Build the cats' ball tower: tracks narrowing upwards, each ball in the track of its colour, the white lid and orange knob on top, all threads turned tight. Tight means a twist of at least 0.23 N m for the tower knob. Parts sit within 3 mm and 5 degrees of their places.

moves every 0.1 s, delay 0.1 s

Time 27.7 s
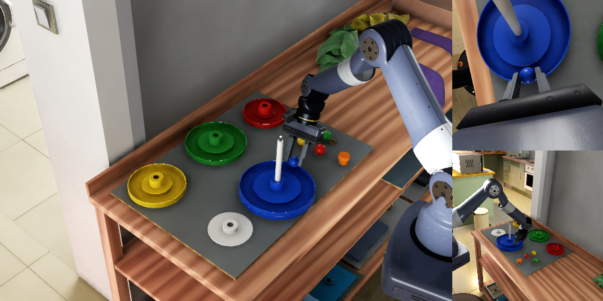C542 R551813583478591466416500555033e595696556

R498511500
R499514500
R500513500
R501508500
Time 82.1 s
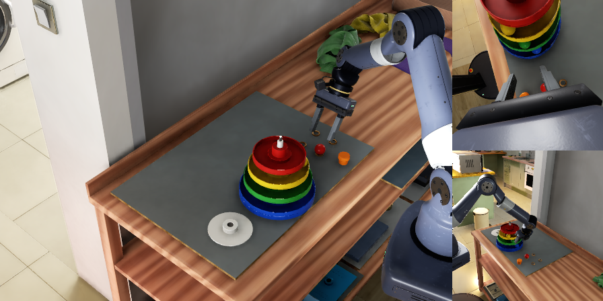C542 R570796594470588463422500563052e611688557

R507533529505489497500
R504528518504491498500
R501519507502494499500
R501510501
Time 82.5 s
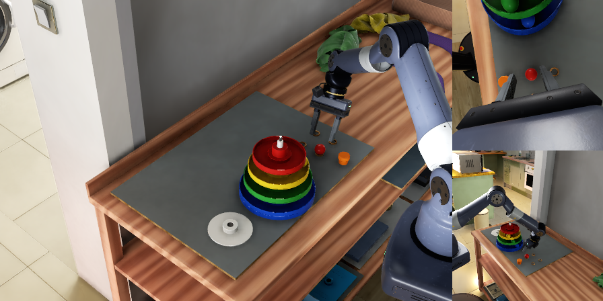C542 R573810607480591463413500549052e608702568

R501504499
R500501499501500500500
R500500499
hold
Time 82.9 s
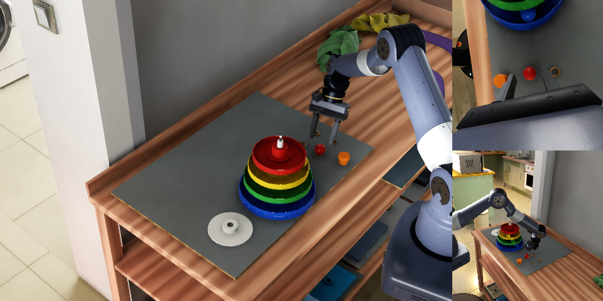C542 R573813608481591464412500547052e607704569

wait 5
R500499499
hold
hold
R500504499
R500509499
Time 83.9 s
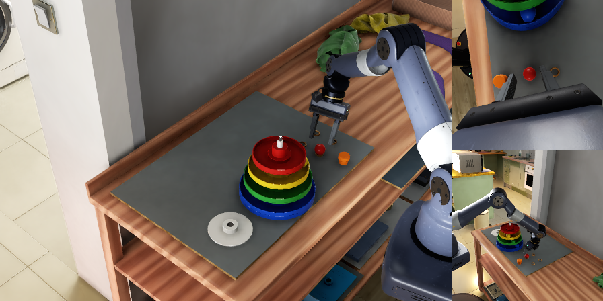C542 R573813608481591464412500547052e607704569

R500514499
R500518499
R500516500
R500511500
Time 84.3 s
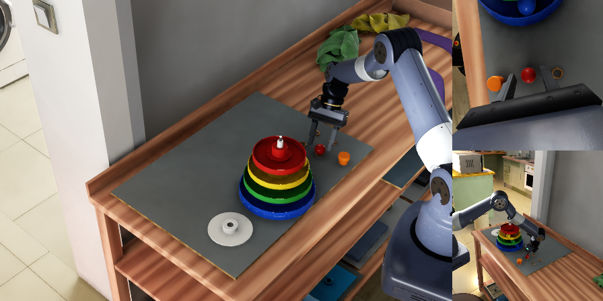C542 R573820607481591464412500547052e606708570

R500506500
R500503499
hold
hold
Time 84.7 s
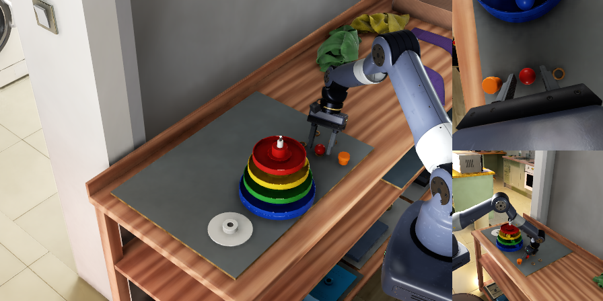C542 R573823608481591464412500547052e606710572

R501499499500500500479
hold
hold
R500500500
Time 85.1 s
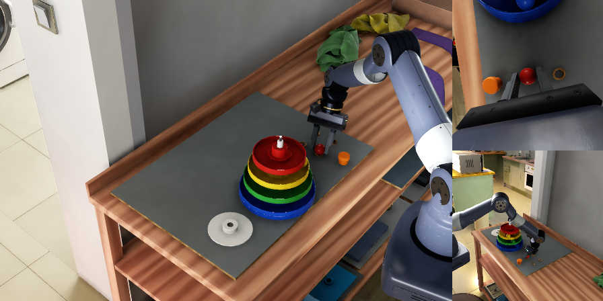C542 R573823607481591464412500547034e606710572

hold
hold
R500492500501499500500
R499482499502497499500
R497468496502493499500
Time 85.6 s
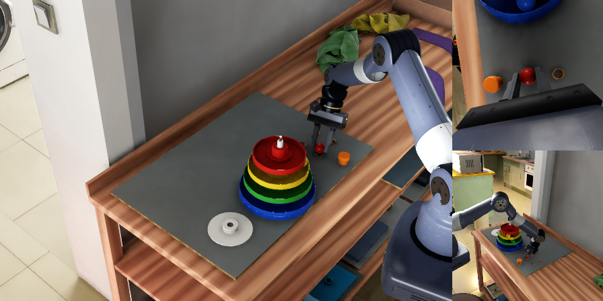C542 R573821608482592464411500546033e606710571

R494458493503490499500
R489453489504489498500
R483454485503488498500
R477457481503488499500
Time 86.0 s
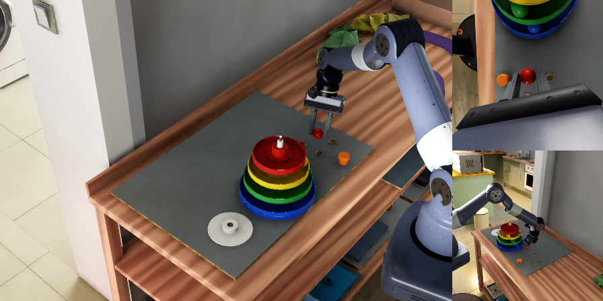C542 R569803604489594467405500532033e604698564

R474463478504489499500
R471467475504489499500
R467470472503489499500
R465475471503489500500
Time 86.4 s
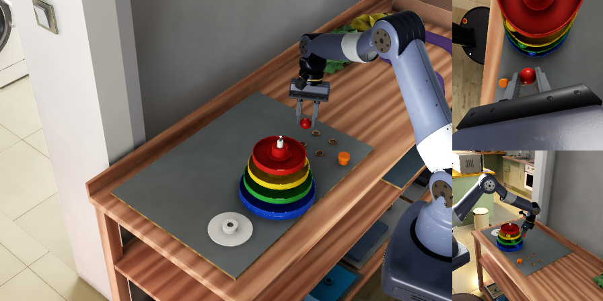C542 R557787594496596471401500515033e600688552

R464478471504488500500
R465484471504487500500
R467490473504487500500
R478501482503490500500
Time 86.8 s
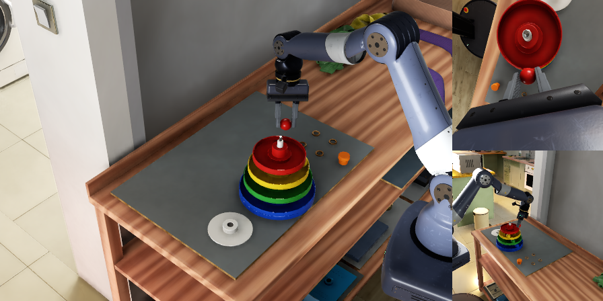C542 R541779581501597476400500496033e593683541

R489509491502493501500
R497509497
R500504499
hold
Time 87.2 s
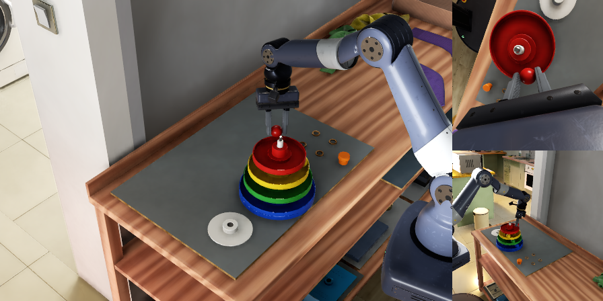C542 R537782578503598479401500487033e589683538

R501501500
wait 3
R501499499
R501500499
R502505499
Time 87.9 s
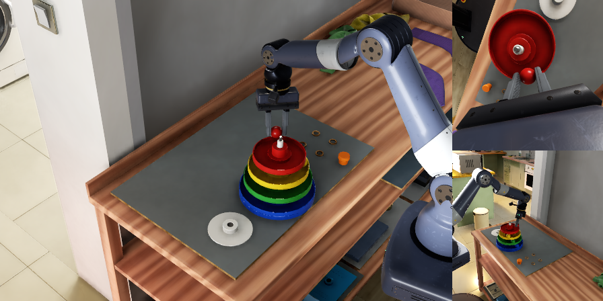C542 R537782578502598479401500488033e589684538

R503510499
R503513499
R502513500
R501509500
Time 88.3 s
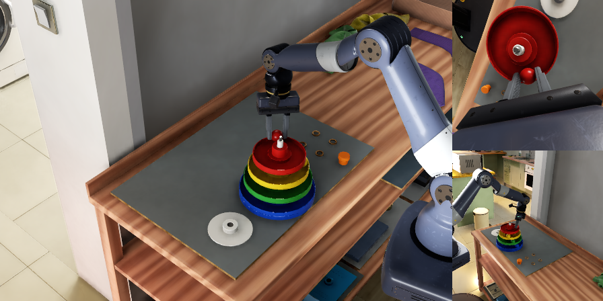C542 R537787577503598479401500488033e588685540

R500504500
hold
R501500499
hold
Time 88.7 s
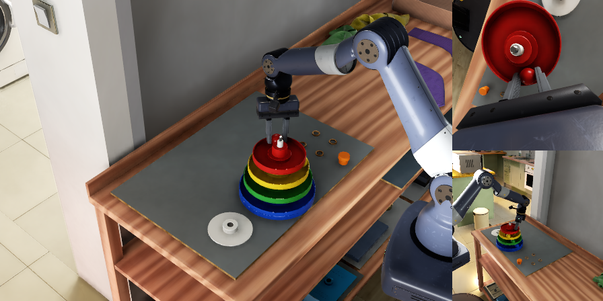C542 R537789577502598479401500488033e587686540

hold
R501499500500500500510
hold
hold
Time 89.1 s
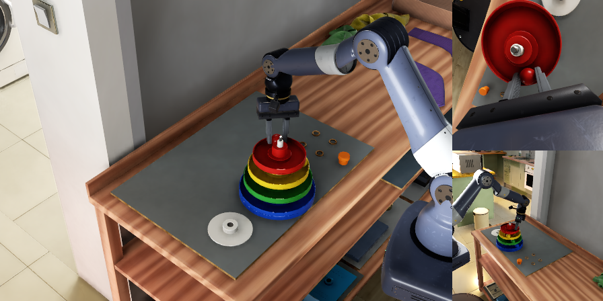C542 R537789577502598479401500488036e587686540

hold
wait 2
R500491499501498500500
R499480499502496500500
R496465497502493500500
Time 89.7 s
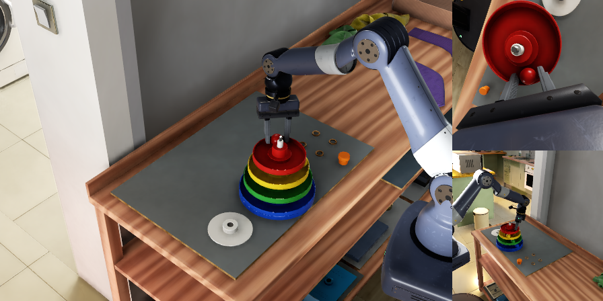C542 R537788577503598479401500487043e588685539

R491456493502490500506
R478461486503488501500
R465474480504487501506
R458493475504487501500
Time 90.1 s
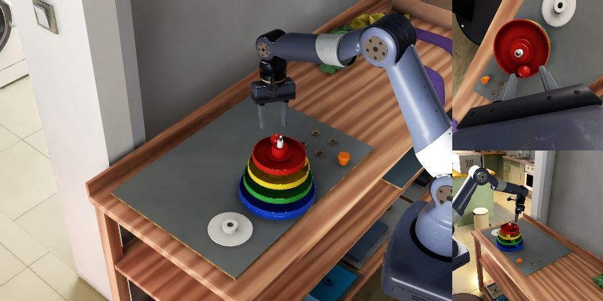C542 R532772574505599484404500473049e589680533

R458509471503489501503
R463517465502490502500
R469518459502490502500
R478517454503490502500
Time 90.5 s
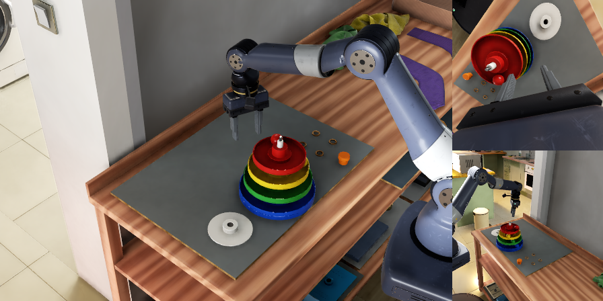C542 R514773561505599490410500456055e579684527

R485518451503490502500
R491523454502490502500
R494531458502489502500
R497540468502489502500
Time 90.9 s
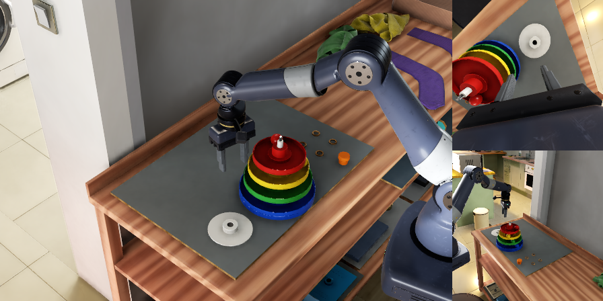C542 R507782541504600495418500443055e574684517

R498546477502489502500
R499551486502489503500
R500548492502491503500
R501537496501493502500
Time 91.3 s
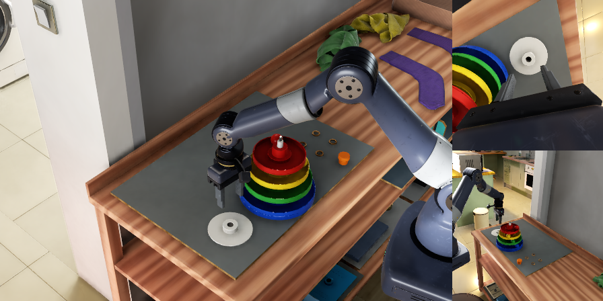C542 R505803529502600499429500430055e568690513

R501523499501496501500
R501512500
R501505500
hold
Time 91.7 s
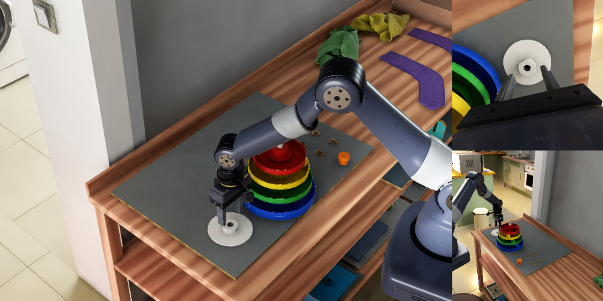C542 R505815528500600500434500425055e563696513

R501500501
hold
R501499500
hold
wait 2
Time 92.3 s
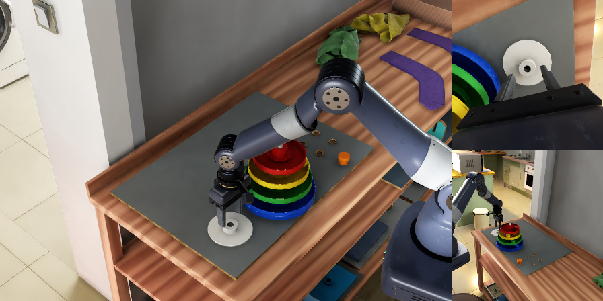C542 R505815528500600500434500425055e563696513

hold
R502499501
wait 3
R501503501
R501508501
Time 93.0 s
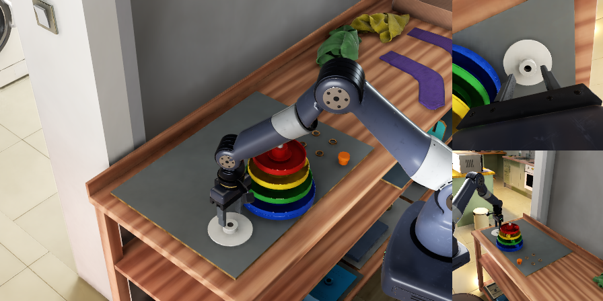C542 R506815529500600500434500425055e563696513

R501514501
R501517500
R501516500
R501511500
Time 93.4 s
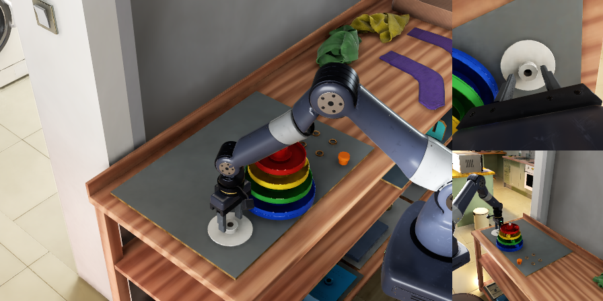C542 R505822529500600500434500425055e561699514

R501506501
R501502501
R501501500
R501500500500499500482
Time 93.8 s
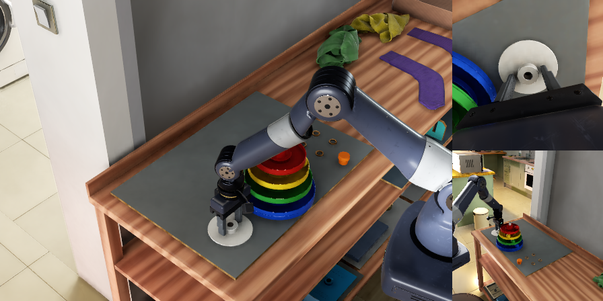C542 R505825529500600500434500425055e559702515

hold
hold
hold
hold
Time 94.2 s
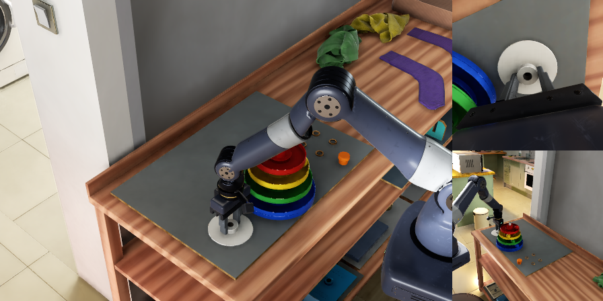C542 R505825529500600500435500424041e559702515

hold
R502491500500498500500
R502481500500496500500
R501467500500492500500
R501456500500489500500
R502449501500487500500
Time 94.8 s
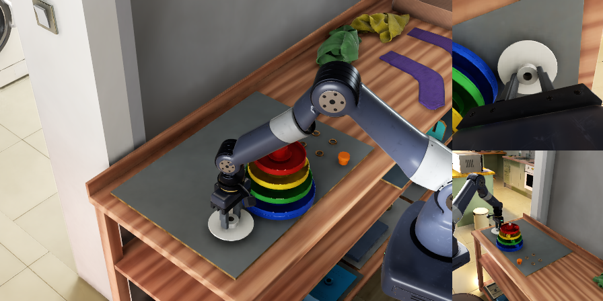C542 R506817529500600500440500420041e562697514

R503448502500487500500
R505448504500486500500
R507447506500485500500
R509449509500484500500
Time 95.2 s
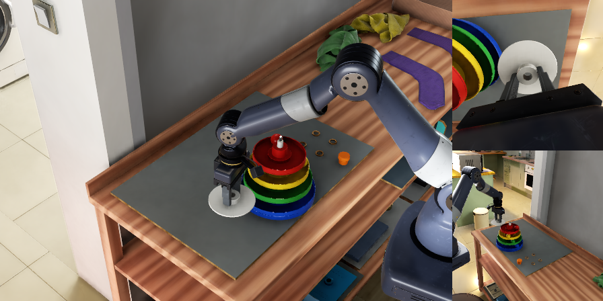C542 R506795530500600500458500409041e572685512

R512450512500483500500
R517454517500483499500
R522459522500483499500
R528470529500483500500
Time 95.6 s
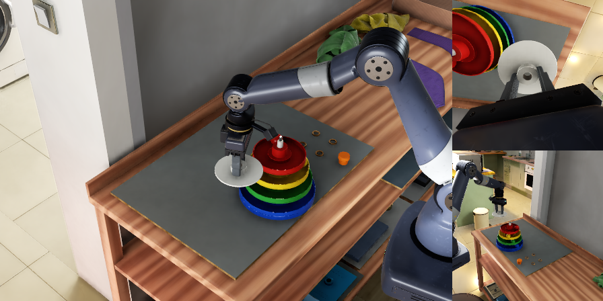C542 R511773535500600500482500402041e583675511

R532482534500484500500
R535491537501485500500
R536499538501486499500
R536504538500486499500
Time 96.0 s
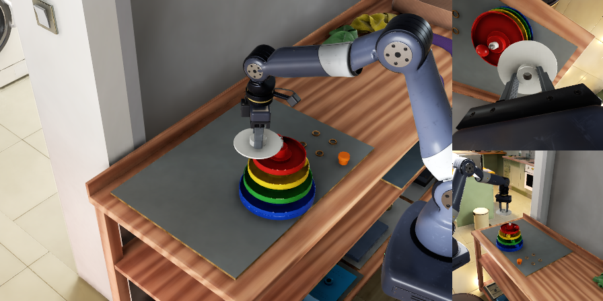C542 R524764550500600500507500400041e593670515

R532507534500486500500
R523509523501489500500
R513510512501493500500
R505508504
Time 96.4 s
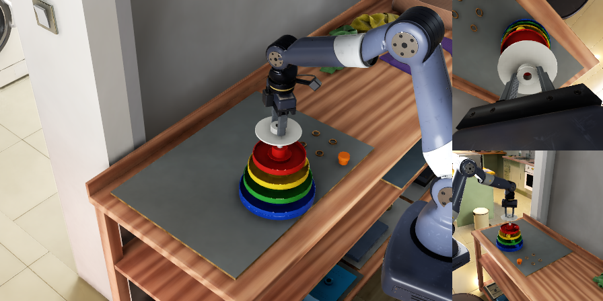C542 R537767564500600500526500403041e598669520

R502503501500499500500
R501501500
hold
R500500500
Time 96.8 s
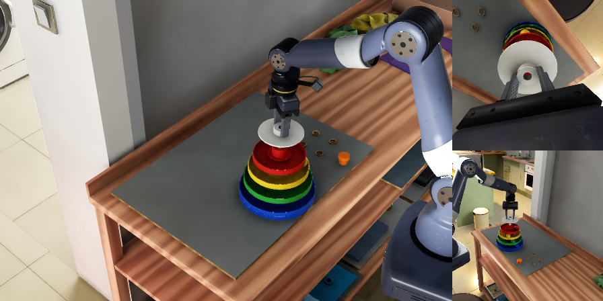C542 R538769566500600500529500404041e598670521

hold
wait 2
R501506500
R501512500
R501515500
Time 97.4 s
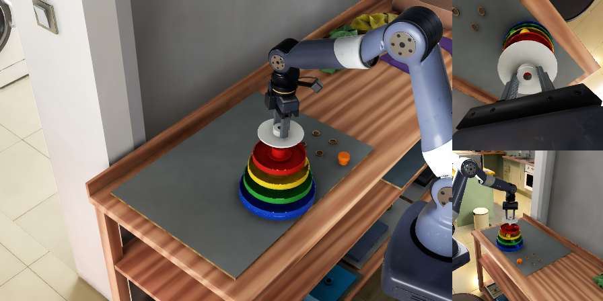C542 R538771566500600500529500404041e598670522

R501515499
R501515499
R501514500
R500510500
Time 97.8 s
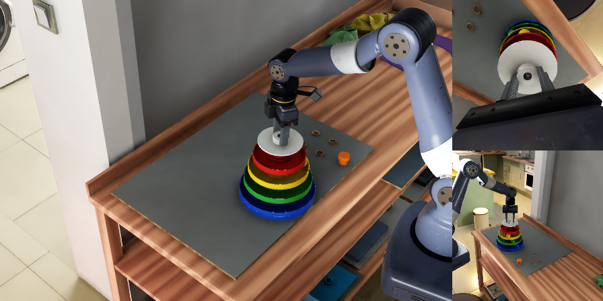C542 R538778565500600500529500404041e595672523

R500506500
hold
R501501500
hold
hold
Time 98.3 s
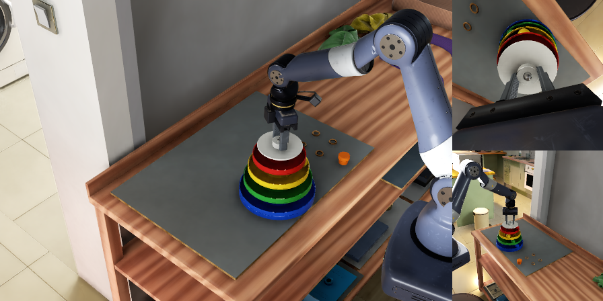C542 R538780565500600500529500404041e594673524

R501501500500500500515
hold
hold
R501500500
hold
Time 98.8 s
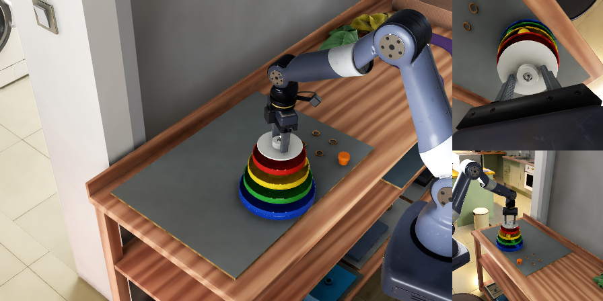C542 R538781565500600499529499404056e594673524

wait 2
R501491500500498500500
R503481501501495500500
R509473505501489500500
R517471510500485500500
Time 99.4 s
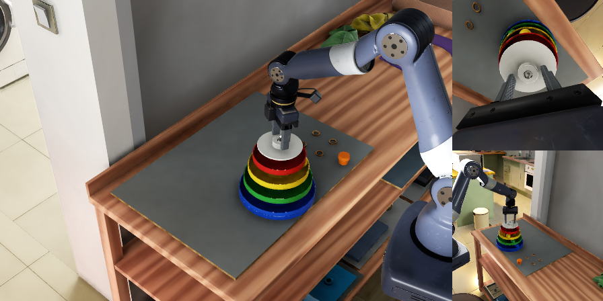C542 R539777566500600500533500405056e596672523

R526483516500483500500
R533500520500482500500
R538516522500482499500
R539525524500483499500
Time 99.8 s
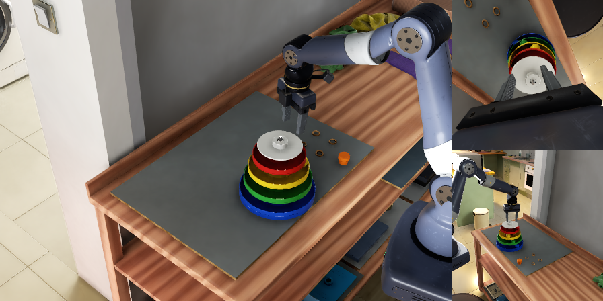C542 R549771572500600500555500417056e603668523

R540532524500485500500
R538534523500487500497
R537535522501487500500
R535535521501487500500
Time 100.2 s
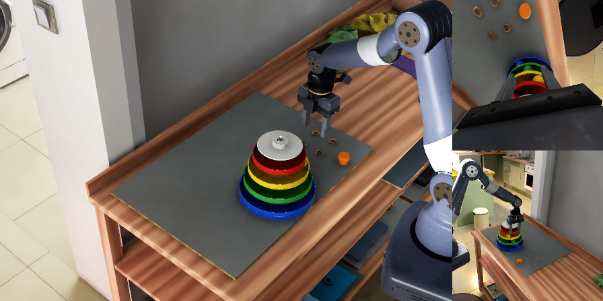C542 R566784583500600499573500432053e606671532

R535535521500488499500
R536537522500488499500
R534537521501487500500
R530534518501488500500
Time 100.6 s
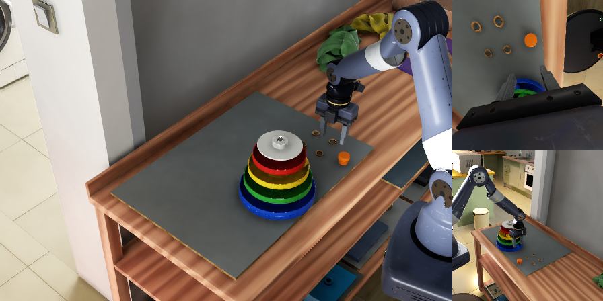C542 R581800593500600499585499447053e608678544

R523527513501491499500
R513518507501494500500
R505510503
R502504500
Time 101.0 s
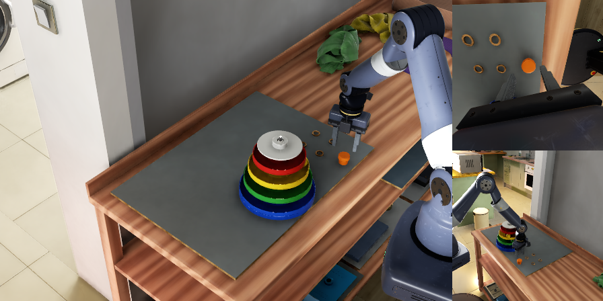C542 R591812599500600500592500460053e610684554

R500501500
hold
hold
hold
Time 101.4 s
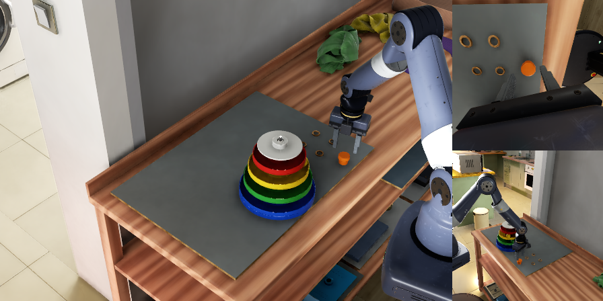C542 R591814600500600500592500460053e610685555

hold
hold
R500500499
R499500498
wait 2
R501499500
R501500500
R501504500
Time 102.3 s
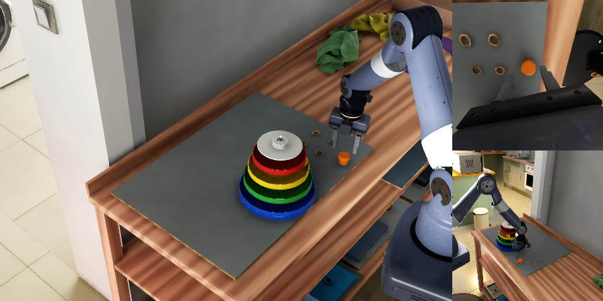C542 R591814599500600500592500460053e610685554

R500509499
R500515499
R501519499
R501516499
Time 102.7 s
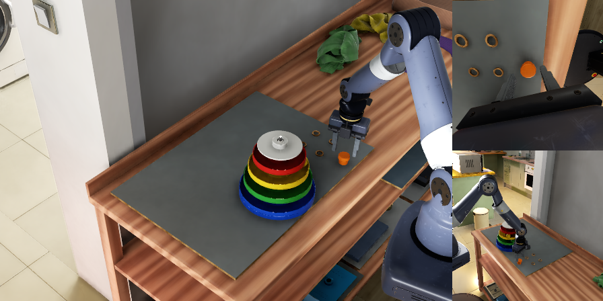C542 R591818599500600500592500460053e609688557

R501511499
R500507499
R500504499
hold
